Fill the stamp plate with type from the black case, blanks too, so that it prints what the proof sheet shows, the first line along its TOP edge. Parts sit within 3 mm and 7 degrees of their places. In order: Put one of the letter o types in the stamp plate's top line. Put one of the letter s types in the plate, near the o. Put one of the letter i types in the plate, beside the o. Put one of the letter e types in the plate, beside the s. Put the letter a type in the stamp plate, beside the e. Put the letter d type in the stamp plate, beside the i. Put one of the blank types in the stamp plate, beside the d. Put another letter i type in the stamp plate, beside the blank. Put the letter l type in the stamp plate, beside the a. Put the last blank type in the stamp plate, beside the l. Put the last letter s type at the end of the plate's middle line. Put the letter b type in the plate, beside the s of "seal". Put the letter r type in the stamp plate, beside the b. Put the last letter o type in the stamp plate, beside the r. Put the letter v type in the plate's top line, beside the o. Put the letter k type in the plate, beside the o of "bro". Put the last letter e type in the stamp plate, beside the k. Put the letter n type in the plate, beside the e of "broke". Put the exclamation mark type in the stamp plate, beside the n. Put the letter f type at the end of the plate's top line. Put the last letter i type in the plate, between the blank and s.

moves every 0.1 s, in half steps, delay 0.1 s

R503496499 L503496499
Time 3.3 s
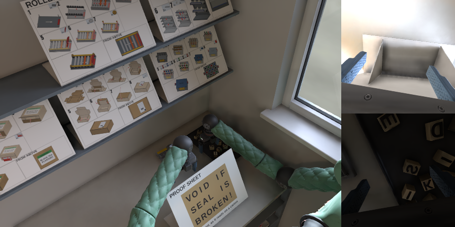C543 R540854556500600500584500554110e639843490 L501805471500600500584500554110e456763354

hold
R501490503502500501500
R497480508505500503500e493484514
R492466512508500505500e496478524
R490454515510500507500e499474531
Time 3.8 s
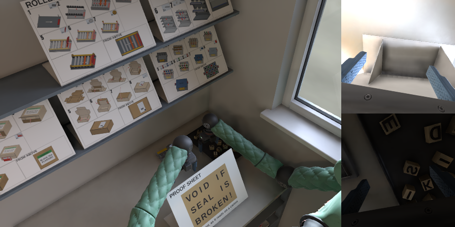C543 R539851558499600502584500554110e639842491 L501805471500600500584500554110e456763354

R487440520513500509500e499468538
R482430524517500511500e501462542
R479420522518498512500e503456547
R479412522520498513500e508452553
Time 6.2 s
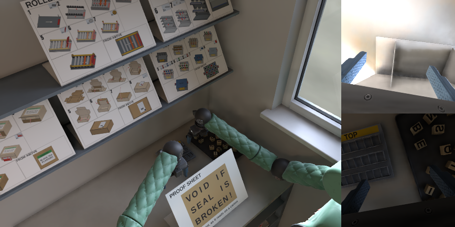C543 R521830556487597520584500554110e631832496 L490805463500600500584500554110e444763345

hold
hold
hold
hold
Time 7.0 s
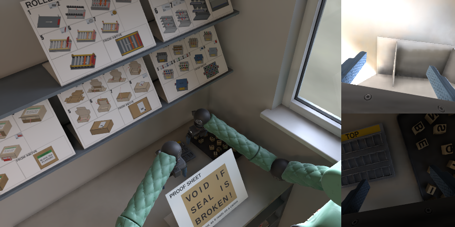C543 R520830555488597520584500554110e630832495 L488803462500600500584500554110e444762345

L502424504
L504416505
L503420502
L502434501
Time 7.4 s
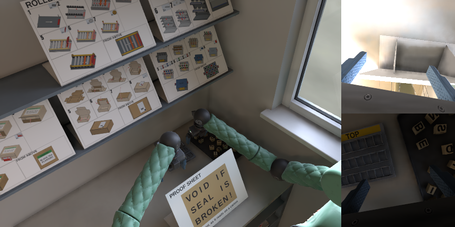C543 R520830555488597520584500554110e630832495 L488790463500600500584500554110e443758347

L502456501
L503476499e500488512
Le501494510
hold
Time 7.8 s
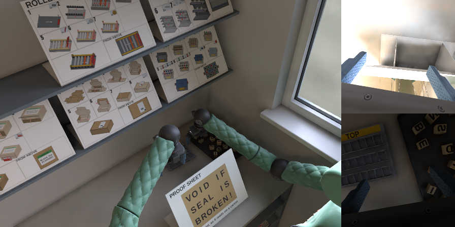C543 R520831555488597520584500554110e630832496 L488780463500600500584500554110e443754349

hold
R504498498
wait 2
L504496498
L507494497
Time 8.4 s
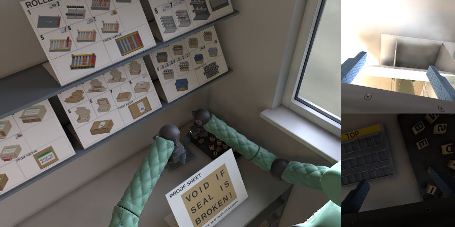C543 R520830555488597520584500554110e630832495 L488780463500600500584500554110e443754349

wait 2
L503496499
hold
R503494499 L503492499
R503482499e490478501 L504482498e501492510
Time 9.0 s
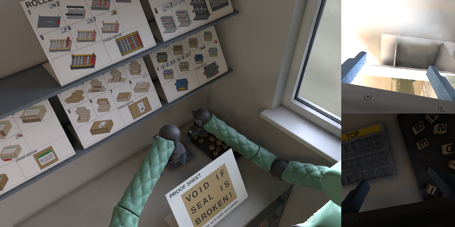C543 R520830555488597520584500554110e630832495 L488780463500600500584500554110e443753349

R503466499e490460501 L506466499e502474508
R503452499e490448501 L506452499e501460510
R504444498e489446502 L506444499e501458510
R504444498e488446504 L503444499e501460513
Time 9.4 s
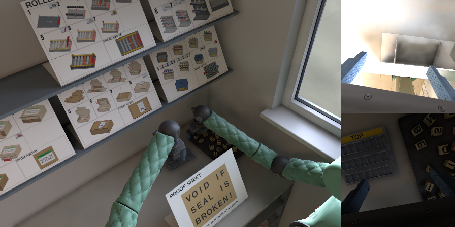C543 R520823555488597520584500554110e630826495 L488772463500600500584500554110e443748349

R503452499e489448502 L503450499e501462510
R502460501e490450501 L503458499e502464508
R503470499e492456497 L503470499e500468507
R504484498 L503484499
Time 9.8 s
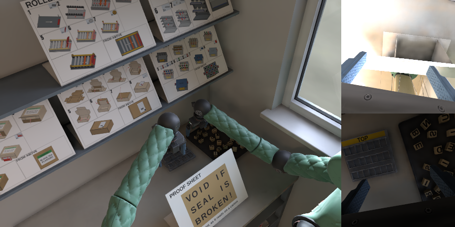C543 R520813555488597520584500554110e630816496 L488763463500600500584500554110e443738349

R504494498
hold
L504494501
hold
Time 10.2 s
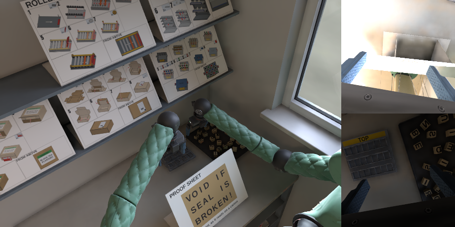C543 R520812555488597520584500554110e630814495 L488762463500600500584500554110e443736349

B499500500
B491500500
B476500500
B461500500
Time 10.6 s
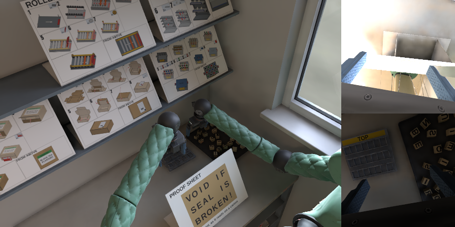C543 R521813553488597519584500554110e631814494 L489763462501600499584500554110e444735347

B452500499
B448501497
B454501497
B466500499
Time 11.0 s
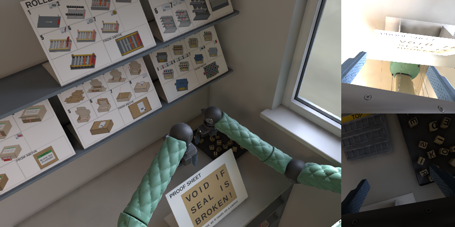C543 R534811535487597521584500554110e643815479 L502761442500600500585500553110e454735331

B483500502
B495503502
B499511501
B498520500
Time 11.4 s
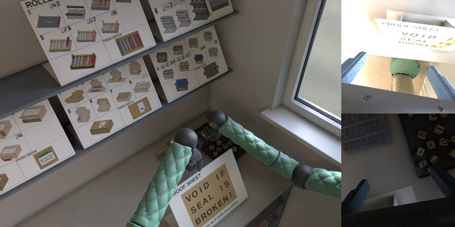C543 R535813531488597519584500554110e645813470 L503763439500600500584500554110e459736325

B497529500
B495536501
L506488483502500501500 B493541501
B493545500
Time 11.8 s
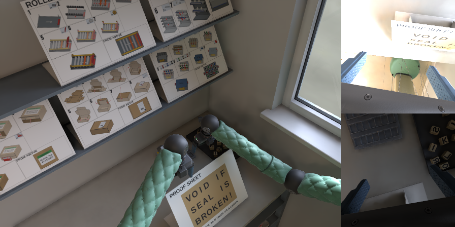C543 R525812520487597520584500554110e637814463 L493762428500600500584500554110e449735315

B493546500
B494544500
B494541500
B495535501
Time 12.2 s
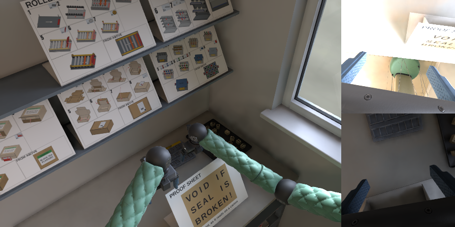C543 R510813508488597520584499554110e622814450 L478762416500600500584500554110e435736304

B496527501
L509492497 B497518500
B498508500
hold
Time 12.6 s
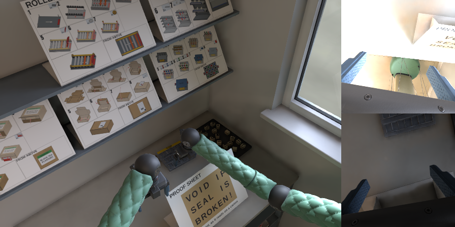C543 R503812501488597520584499554110e614814442 L471762409500600500584500554110e426735297

hold
hold
hold
hold
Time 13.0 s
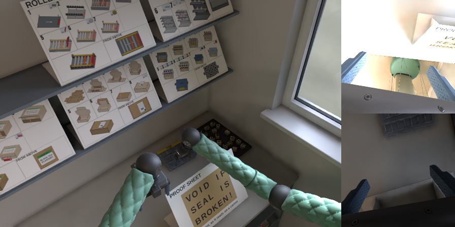C543 R503813502488597520584500554110e613814442 L471762410500600500584500554110e426735296

hold
hold
hold
hold
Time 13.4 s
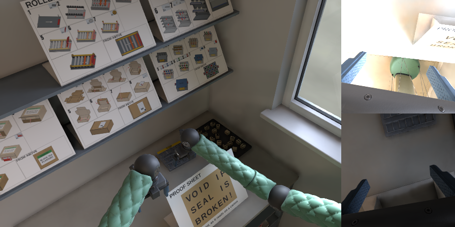C543 R502812501488597520584499554110e613814442 L470762409500600500584500554110e426735295

R503492499
R502482497501500503500
R502456494501500506500
R504430491502498508500
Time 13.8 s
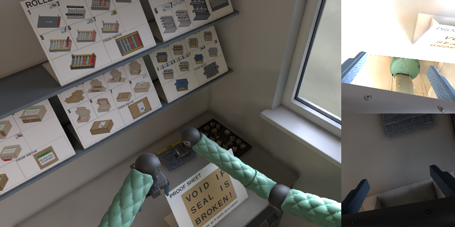C543 R503810501487597520584500554110e613814442 L471762410500600500584500554110e426735296

R503396488504498512500 L504496498
R503376485503498514500
R500358481505498515500
R499350476505498518500
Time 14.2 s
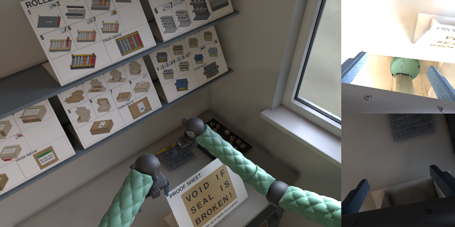C543 R503787498477595522583507556110e610810444 L471762409500600500584500554110e426735295

R496354469503496517500e461446520
R494350465503496517500e471430536
R491350463505498518500e484416549
R493356460505498518500e487414549
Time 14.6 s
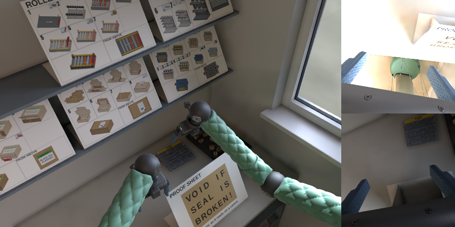C543 R501756492465590525580515558110e604798450 L471762409500600500584500554110e426735295

R492352454505496518500e487408546
R489356452503496517500e505388561
R485354447503496517500e529360576
R483356441502496518500e544340579
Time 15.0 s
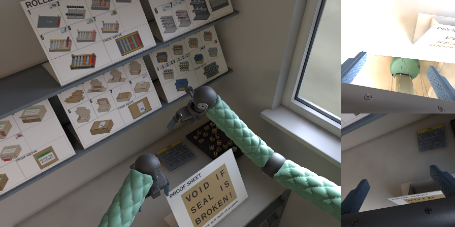C543 R498726482454584527577522560110e604779461 L471762409500600500584500554110e426735295

R483362439502496518500e542342563
R481362435502496518500e504368531
R477368430502496518500e459408497
R471368421503496517500
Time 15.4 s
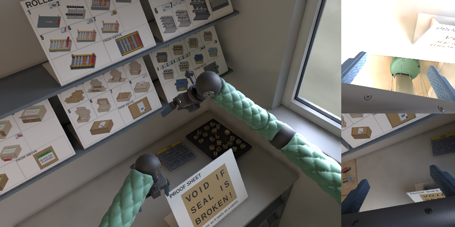C543 R493697469443577529572530563110e611746474 L471762409500600500584500554110e426735295

R469374420503498517500
R468374414505498518500
R469382413503498517500
R468382407503496517500e442420464
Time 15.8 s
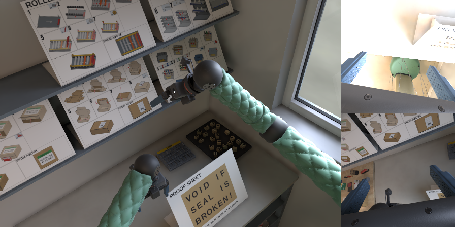C543 R485671451434569530567536565110e598729469 L470762409500600500584500554110e426736295

R464390402505496515500e462402470
R463402399505498515500e463410466
R459408392503498514500e446426451
R452416387504498512500e435434438
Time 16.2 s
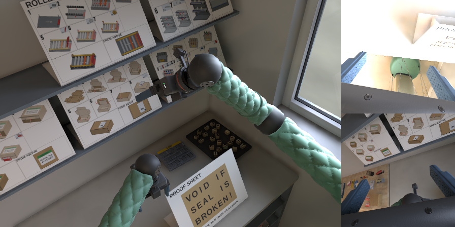C543 R477648430427561530562541567110e588709462 L471762409500600500584500554110e426735296

R447426384504498512500e434440433
R445432376502498511500e440442432
R445444376502498508500e458428437
R446452371503498509500e463422433
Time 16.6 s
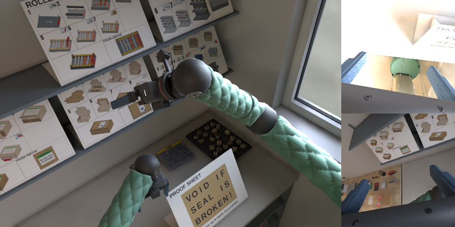C543 R464634405422555530558544568110e575693448 L470762409500600500584500554110e426735296

R449468378502498508500e472426434
R448478382501498506500e476428431
R455486404e482436440
R466494425e478464450
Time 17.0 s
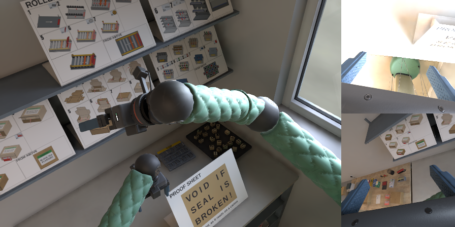C543 R451628379420551531556545570110e570674434 L471762409500600500584500554110e426736296

R481498456e478496469
R493500478e483508482
R502496497499500502500
hold
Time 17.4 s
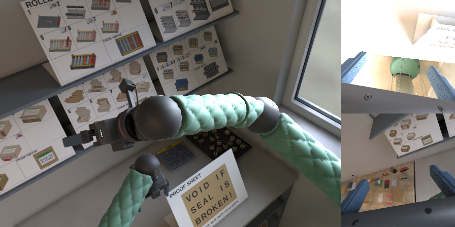C543 R446628370420551531555546570110e567668426 L471762409500600500584500554110e426735297

R507496497
hold
hold
hold
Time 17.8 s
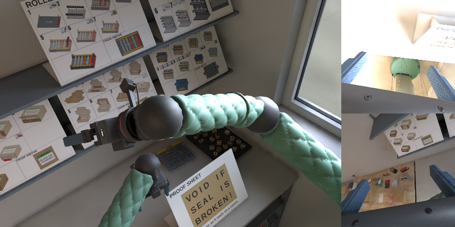C543 R447628370419551530555546569110e567668426 L471762409500600500584500554110e426735296

R506496499
R508494498
hold
hold
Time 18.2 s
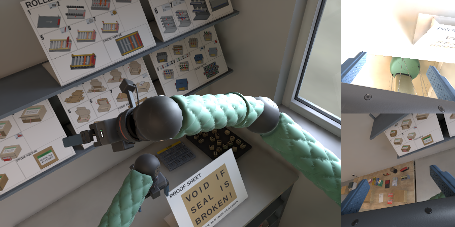C543 R447627370419551530555546569110e567668426 L471762409500600500584500554110e426735296

hold
hold
hold
B502499498
B505495494
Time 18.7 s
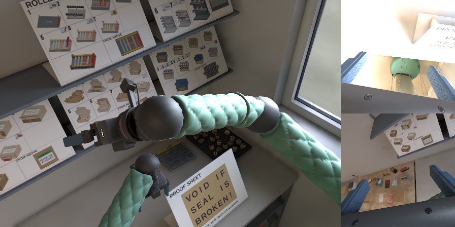C543 R447627370419551530555546569110e567668426 L471762409500600500584500554110e426735296

B509491490
B513488485
B516485480
L505498503 B520481476
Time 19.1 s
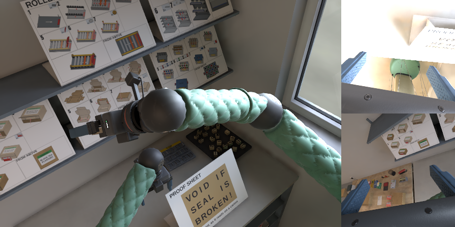C543 R450627379420551533557546568110e572668433 L475762418500600500586500551110e427736308

B523478473
B525476470
B527473466
B528471465
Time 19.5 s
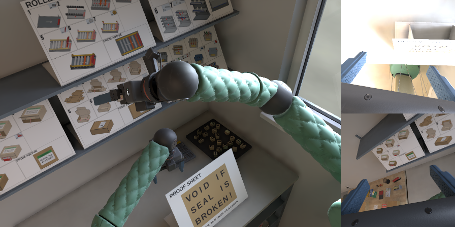C543 R459627406423551539563546563110e585668449 L487762443500600500590500544110e430735336

B529471464
B530470462
B529470463
B529471464
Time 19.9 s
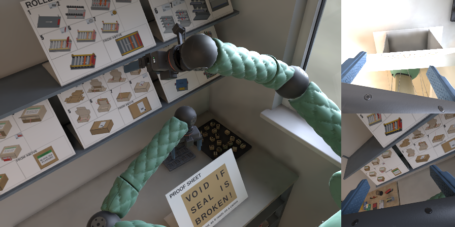C543 R476627440428551547569546556110e605668469 L507762473500600500594500534110e439735373

B529472465
B526474468
B525475469
B522479473
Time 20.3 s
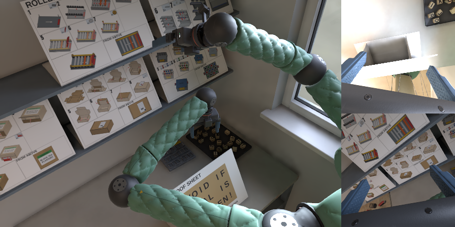C543 R494627471433551554574546549110e626668486 L529762501500600500597500524110e451735407

B519482476
B516485481
B513488485
B509492490
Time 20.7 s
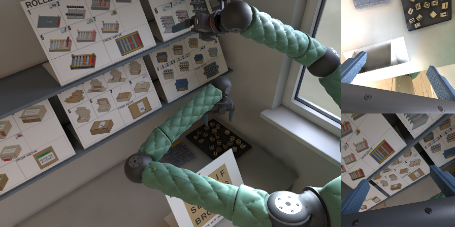C543 R509627491437551559578546543110e641668496 L546762518500600500598500518110e461735430

B504496495
hold
hold
hold
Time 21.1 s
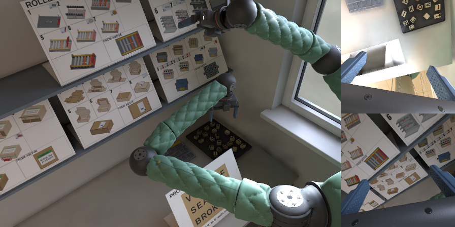C543 R513627496438551560578546542110e645667499 L551762523500600500599500516110e464735436

hold
hold
R508498501 L506498501 E503500
E522500
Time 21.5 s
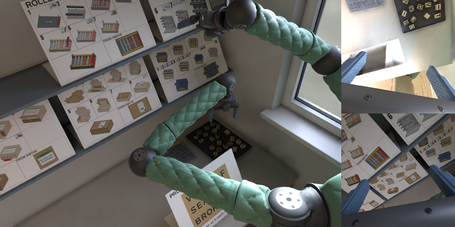C543 R513627496438551560578546542110e646668499 L551762522500600500599500516110e465735437

E551500
R502496492 E579500
E590500
E578500
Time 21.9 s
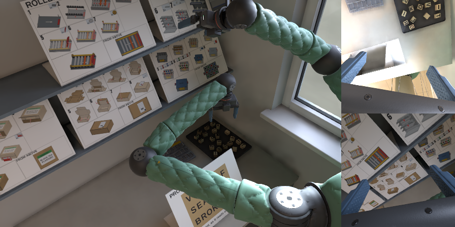C543 R513627496438551560578546542110e646668499 L551762522500600500599500516110e464735436

hold
hold
hold
hold
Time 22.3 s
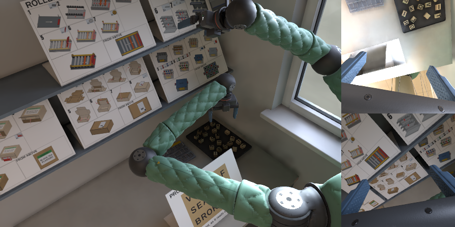C543 R513628496438551560578546542110e646668499 L550762522500600500599500516110e464735437

hold
hold
R503496495
hold
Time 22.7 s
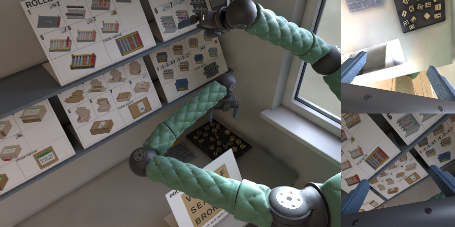C543 R513627496438551560578546542110e646668499 L550762522500600500599500516110e464735436

Le498486499
Le495464494
Le496462495
Le495464494
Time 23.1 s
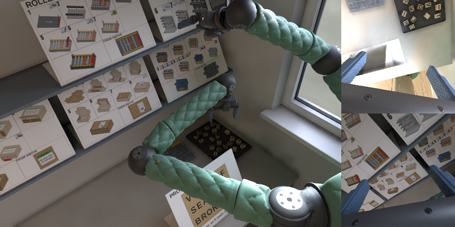C543 R513627496438551560578546542110e646668499 L550762522500600500599500516110e464731436

Le497464493
Le497462493
Le501466498
Le501468498
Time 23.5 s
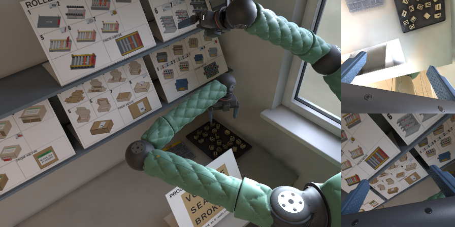C543 R513627496438551560578546542110e646668499 L551762522500600500599500516110e463722434

Le503462500
Le502462497
Le502466497
hold
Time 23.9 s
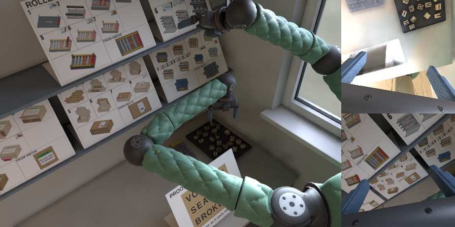C543 R513628496438551560578546542110e646668499 L550762522500600500599500516110e463713433

hold
hold
L503502500500498500460
L504510501500496500460
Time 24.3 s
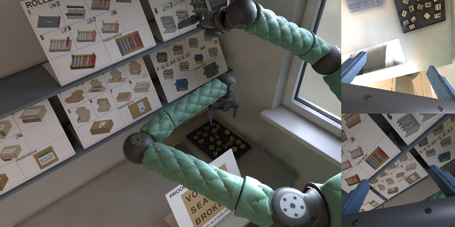C543 R513627496438551560578546542110e646668499 L550762522500600500599500516110e463711432

L510532502500492500460
L517556507500488500460
L521586512500482500462e511532527
L526610516500476500500e515540535
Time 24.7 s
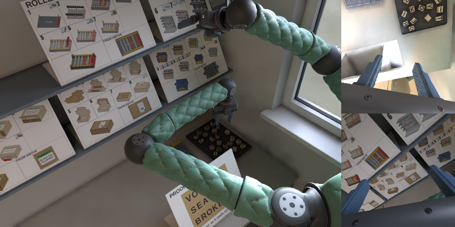C543 R513627495438551560578546542110e646668499 L552771524500600500597500523046e464714434

L527624517502472501500e519550540
L528628519502470501500e519554540
L529632518500470500500e522558542
L529630518501472498500e526560543
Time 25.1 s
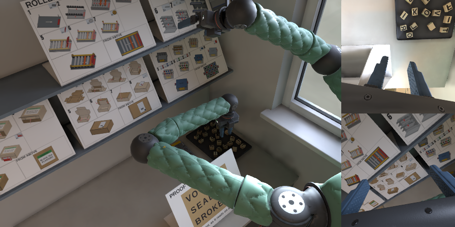C543 R513627496438551560578546542110e646668499 L558799528500600499590501543036e467722442

L529630518503472500500e527564541
L529630518502470501500e534568546
L526624518502472501500e533568540
L525620517502474501500e536566540
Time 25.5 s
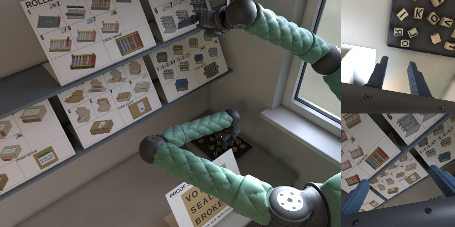C543 R513627495438551560578546542110e646668499 L563828532500600499579501561036e473734451

L521598515503478500500
L518570510503482500500
L511540505
L504518501500496500500
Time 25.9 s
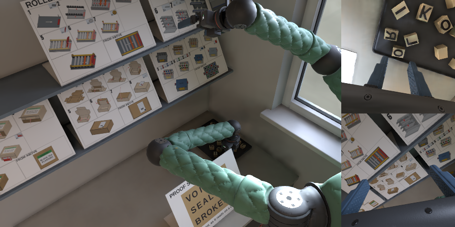C543 R513627496438551560578546542110e645668499 L567847535500600500569500572036e479746457

L503502500
hold
hold
hold
